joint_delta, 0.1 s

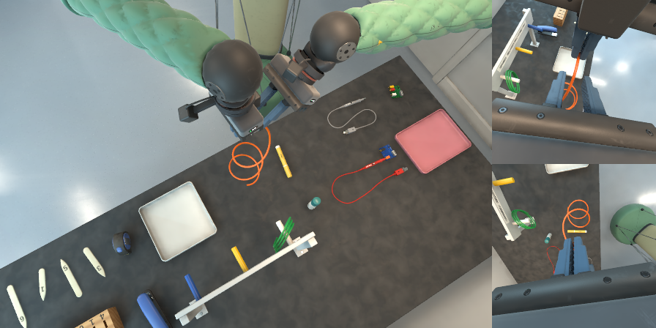R joints 102 13 -87 76 -80 98 -72, 858 104 1277, 0 0 -100, -70 -71 0, 3. L joints 100 54 -89 113 83 -48 20, 819 145 1274, 54 -54 -65, -70 -71 0, 26. Torso joints 745. Camera 1116 176 1896, -29 -6 -96, -19 98 0

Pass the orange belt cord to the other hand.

R500500500501500500501497 L489489498491488512505500
